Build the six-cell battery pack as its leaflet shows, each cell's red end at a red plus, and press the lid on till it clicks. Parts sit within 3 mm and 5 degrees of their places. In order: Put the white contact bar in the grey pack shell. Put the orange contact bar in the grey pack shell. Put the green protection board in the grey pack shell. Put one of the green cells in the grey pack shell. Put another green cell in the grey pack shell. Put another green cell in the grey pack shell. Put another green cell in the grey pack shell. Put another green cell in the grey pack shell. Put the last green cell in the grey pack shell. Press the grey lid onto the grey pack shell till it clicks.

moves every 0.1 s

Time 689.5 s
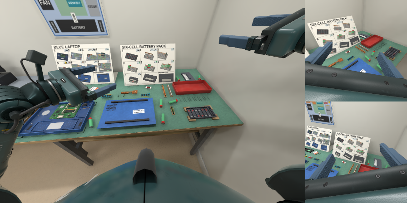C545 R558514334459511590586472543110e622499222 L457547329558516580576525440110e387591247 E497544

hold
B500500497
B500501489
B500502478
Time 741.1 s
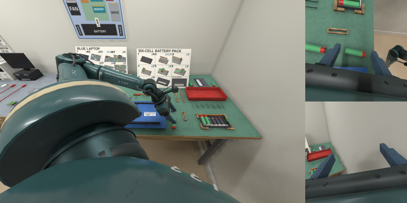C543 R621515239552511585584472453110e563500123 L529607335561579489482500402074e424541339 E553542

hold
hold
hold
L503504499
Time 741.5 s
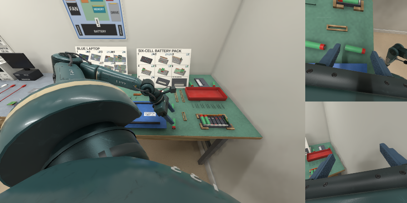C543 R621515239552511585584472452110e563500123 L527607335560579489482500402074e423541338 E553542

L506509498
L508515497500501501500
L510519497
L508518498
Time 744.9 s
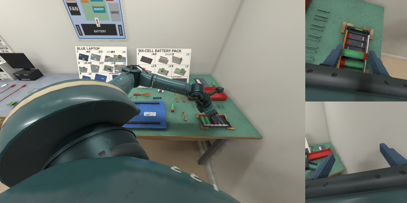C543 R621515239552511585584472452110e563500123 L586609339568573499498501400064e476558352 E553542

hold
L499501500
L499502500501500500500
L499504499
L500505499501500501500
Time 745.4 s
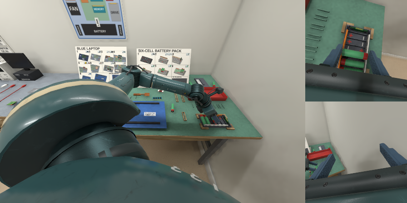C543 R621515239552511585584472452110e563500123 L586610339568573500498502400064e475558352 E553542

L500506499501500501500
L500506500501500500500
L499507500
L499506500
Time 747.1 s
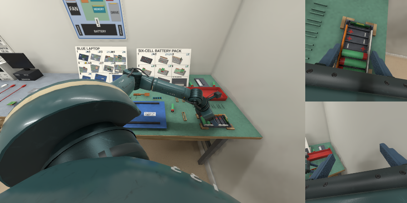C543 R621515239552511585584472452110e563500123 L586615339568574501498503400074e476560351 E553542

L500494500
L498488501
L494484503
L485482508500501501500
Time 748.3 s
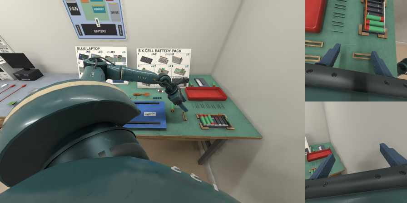C543 R621515239552511585584472453110e563500123 L547607358565575492487501401074e439548347 E553542

L452501523499504501500
L463500518500504501500
L475500513
L487500506500501501500
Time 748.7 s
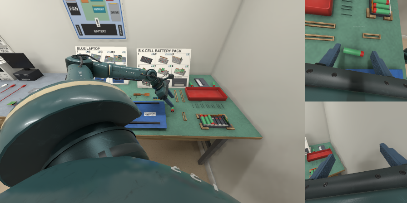C543 R621515239552511585584472453110e563500123 L531607365564576489483500402074e430544342 E553542

L495501502
hold
hold
L501501500
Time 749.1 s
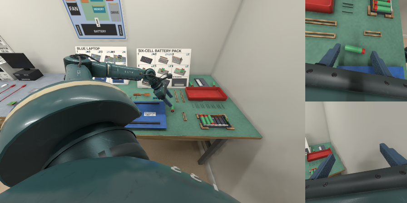C543 R621515239552511585584472452110e563500123 L529607366563576489482500402074e429544342 E553542

L503504499
L506509498500501500500
L509515497
L512519497
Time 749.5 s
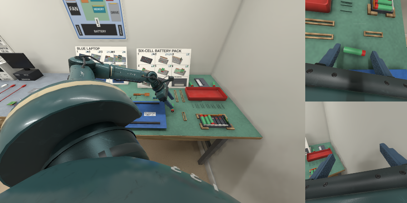C543 R621515239552511585584472452110e563500123 L532612365563576488481500402074e431545343 E553542

L510518498
L506515498
L503510499
L502506500
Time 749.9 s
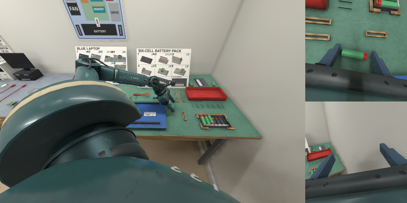C543 R621515239552511585584472452110e563500123 L535617365563576488481500402074e435548345 E553542

hold
L500501500500500500479
hold
hold
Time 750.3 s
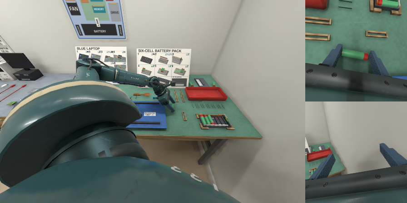C543 R621515239552511585584472452110e563500123 L535618365563576488481500402066e435548345 E553542

hold
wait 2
L499495500
L500489500
L502480500
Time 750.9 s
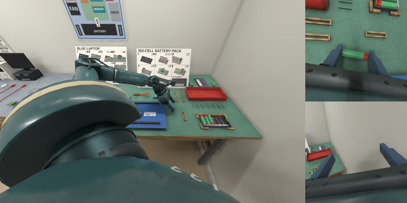C543 R621515239552511585584472452110e563500123 L535616365563576488481500402064e435547345 E553542

L506474498
L517474493500499500500
L529479486500498499500
L544486480500496499500e527504512
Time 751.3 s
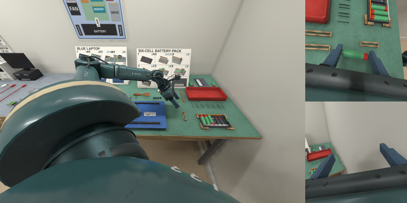C543 R621515239552511585583472452110e563500123 L539607363564576489483500402064e437547346 E553542

L554492476500495499500e537507514
L559495473500495498500e545509514
L559497472500495498500e551507512
L560496473500495498500e553508509
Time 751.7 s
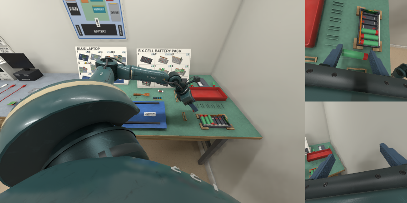C543 R621515239552511585584472452110e563500123 L565603351566575494490501401064e454550352 E553542

L559496473500495498500e555508505
L553500475500495498500
L545504479500495499500
L530510486500497499500
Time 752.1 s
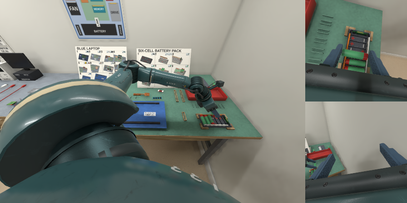C543 R621515239552511585583472452110e563500124 L587603341568574498497501400064e476553353 E553542

L517515492500498499500
L506515497
L502511499
L500506500
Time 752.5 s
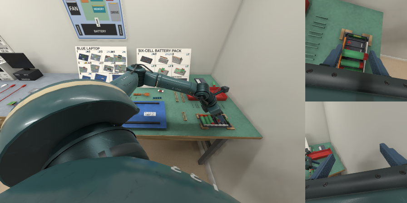C543 R621515239552511585584472452110e563500123 L592608339568573500498501400064e481557351 E553542

hold
hold
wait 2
L500502500501500500500
L500504500502500501500
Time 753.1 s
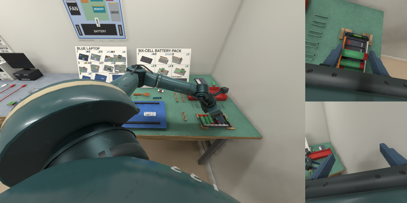C543 R621515239552511585584472452110e563500123 L592609339568573500498501400064e481557351 E553542

L499505500502500501500
L499505500
L500506500501499500500
L500506500
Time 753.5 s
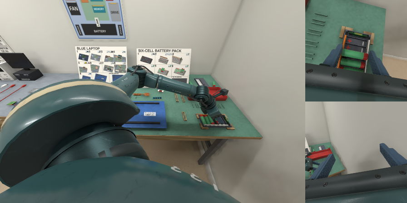C543 R621515239552511585584472452110e563500123 L592611339568574501499503400064e482558351 E553542

L500506500
L500506500
L500506500
L500505500
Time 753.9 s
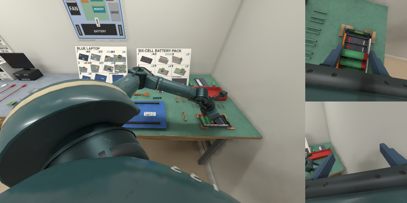C543 R621515239552511585584472452110e563500123 L592614339568574502499504400064e482559351 E553542

L500504500
hold
hold
hold
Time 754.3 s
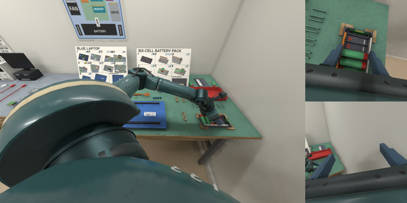C543 R621515239552511585584472452110e563500123 L592615339568574502499504400064e482560350 E553542

R496504500497498500500 L500500500500500500514
R490509500494495500500 L500499500500500500510
R481517500488491501500 L500497500
R472525501482488501500 L499493500
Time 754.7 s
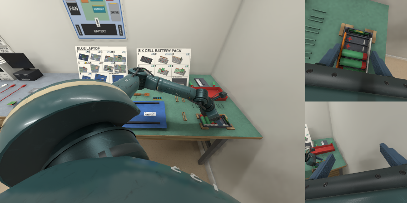C543 R617518239546519587587469461110e558496125 L592614339568574502499504400074e482559351 E553542

R462534501476483501500 L497487501
R454541500471479501500e470465527 L494481502
R449546498468476501500e482473525 L486477503
R447549496466475502500e499482520 L478475504
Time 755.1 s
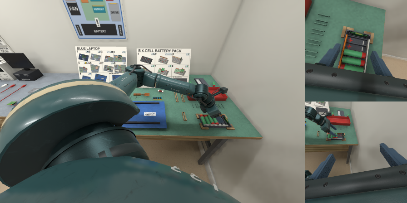C543 R599535239521553582592462501110e547482134 L589607340568573502499504400074e478556352 E553542

R447549495465475502500e514487519 L467475507
R449548493465475501500e524487523 L460476508
R450545493466476501500e533487530 L455478509
R453542492468478501500e541489536 L454478509
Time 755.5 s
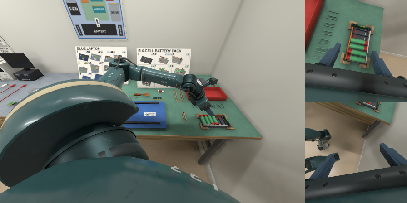C543 R580553236499584554586473544110e555477144 L575599342568573503500504400074e462550353 E553542

R461535493473481501500e543494537 L454478509
R469527494479484502500e542500535 L455478508
R479518496486489502500e534503527 L460481507
R487511498491494501500e525504519 L467484507
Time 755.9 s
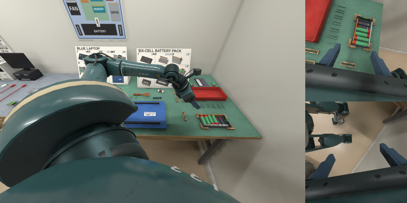C543 R565566233488598518571496571110e571475159 L556589345568573503500504400074e442544348 E553542

R494505499496497501500e513504509 L477489505
Re504503503 L485493503
R500500500500500500500 L493497501
hold
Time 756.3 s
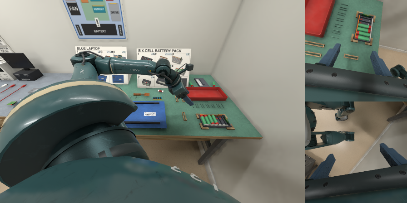C543 R563568232487598512568500573110e574476161 L547585347568574502499504400074e435543345 E553542

hold
hold
hold
B507501492
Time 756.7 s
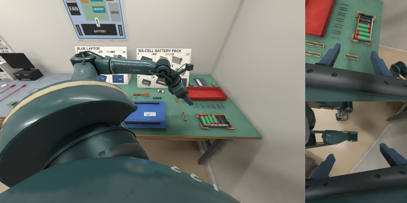C543 R563568232487599512568500573110e574476161 L547585347568574502499504400074e435543345 E553542

B519503477
B533505459
R502501502 B544507445
B552507435
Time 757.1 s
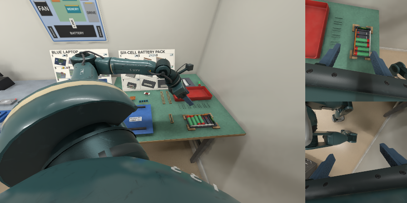C543 R563568232488599512568500573110e574476161 L547585347568574502499504400074e431543342 E553542

B556507430
B557507429
B554507433
B547506441
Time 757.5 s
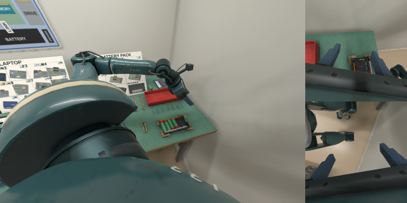C543 R562568232487598512568500573110e574476161 L547585347567574502499504400074e435543345 E553542

L499499499500500499500 B537505453
B524504469
B511502486
hold
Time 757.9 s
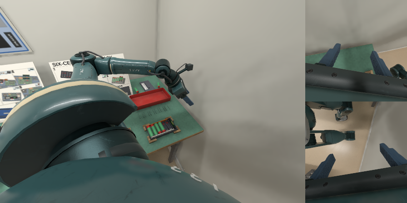C543 R562568232487598512568500573110e574476161 L547585347568573502499504400074e434543345 E553542

hold
hold
hold
hold
hold
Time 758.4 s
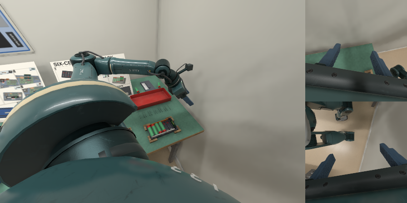C543 R562568232487598512568500573110e574476161 L547585347568573502499504400074e435543345 E553542

L496501504500499502500
L491503509500498504500
L482506517500497507500
L474510525499495510500
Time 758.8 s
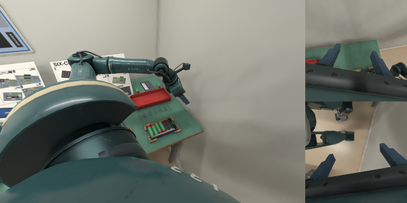C543 R562568232487598512568500573110e574476161 L542587352562578504502504400074e433542345 E553542

L465513533499493513500
L459515539499492516500
L455516543498491518500
L453516543497491518500
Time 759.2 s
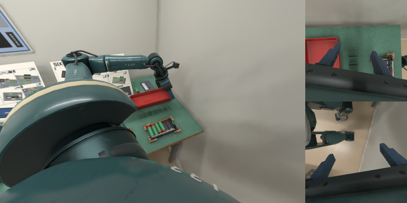C543 R562568232487598512568500573110e574476161 L525593369542590508514502401074e430542343 E553542

L452516543496490518500
L453516543496490519500
L453516543496491519500
L453515543496491518500
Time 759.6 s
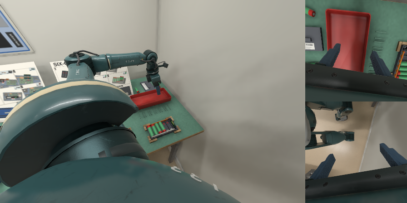C543 R562568232487598512568500573110e574476161 L505600386517598506526501404074e431542343 E553542

L453514542495491518500
L453514542494491518500
L454514542494492517500e527503513
L456514540494492517500
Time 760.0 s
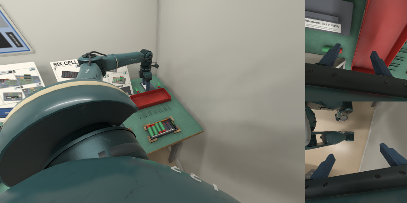C543 R562568232487598512568500573110e574476161 L485606403492600497538500408074e439544347 E553542

L463510535495493514500
L469509527495494512500
L478506519497496509500
L487504513499498506500
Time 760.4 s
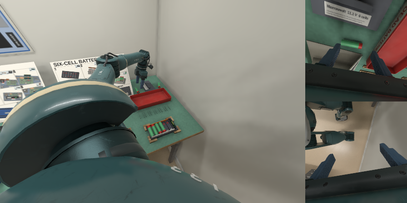C543 R562569232487599512568500573110e574476161 L473609413478597488545499411074e453547352 E553542

L495502507500499503500
hold
hold
hold
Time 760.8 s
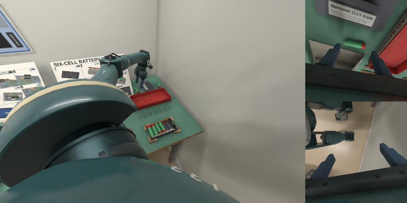C543 R562569232487599512568500573110e574476161 L473610414477597488546500411074e457547352 E553542

L498504500
L496509500
L495516500
L495519500501500500500
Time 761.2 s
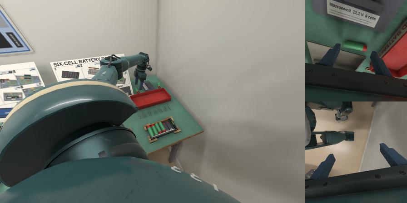C543 R563569232487599512568500573110e574476161 L471613414477597488546500411074e456549352 E553542

L497518500
L499514500
L501510501
L501506501
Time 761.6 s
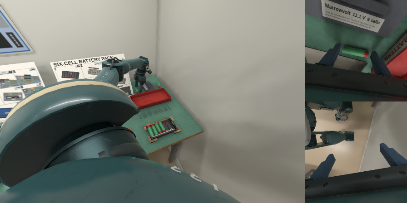C543 R562569232487598512568500573110e574476161 L471620415477597489546501411074e457551352 E553542

hold
L500500500500500500479
L500500500
hold
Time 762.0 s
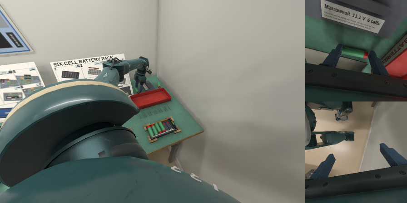C543 R562569232487598512568500573110e574476161 L471620415477597489546501411065e458551352 E553542

hold
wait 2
L500495500
L500489500
L500480499500502500500
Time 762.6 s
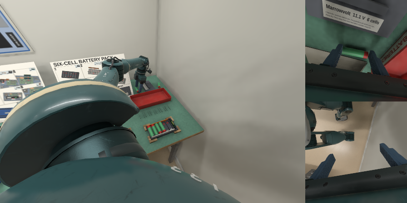C543 R562569232487599512568500573110e574476161 L471618415477597489546501411064e457550352 E553542

L502475496500505499500
L506475489500513499500
L510480480500522498500
L516488470500533497500
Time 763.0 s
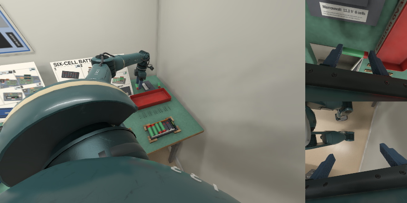C543 R562569232487599512568500573110e574476161 L473608410477597494529501404064e447546350 E553542

L519494464499540497500
L522498460499544497500
L523498459498545496500
L523498459497546496500
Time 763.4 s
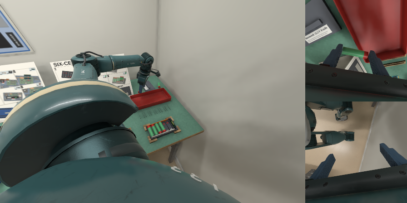C543 R562569232487598512568500573110e574476161 L482606395481598507469501405064e433543345 E553542

L523498458497546497500
L524499458497546497500
L524499458496546497500
L523499457495546498500
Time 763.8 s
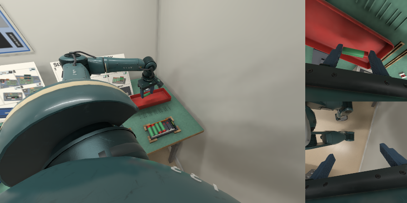C543 R562569232487598512568500573110e574476162 L490606379491599513422501437064e427542341 E553542

L523498457496545499500
L523498457496545499500
L523498456496545500500
L522498456496545500500
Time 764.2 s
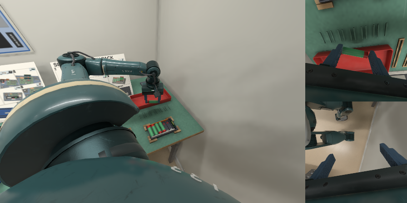C543 R562569232487599512568500573110e574476162 L500605362500599511400500498064e427542341 E553542

L522498456496545501500
L521498457496545502500
L521498457496545502500e522503513
L520500459497543502500e525501514
